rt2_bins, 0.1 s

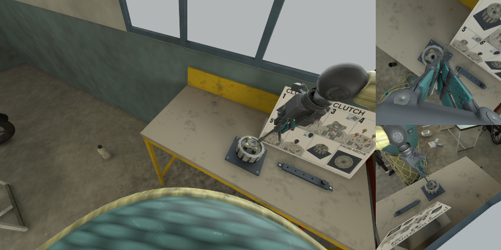R 540 -263 282, 23 11 -97, -4 -99 -12, 8. Base. Camera 126 12 729, 63 10 -77, 15 -99 0

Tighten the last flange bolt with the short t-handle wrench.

0 128 128 128 128 128 128 255 128 128 128
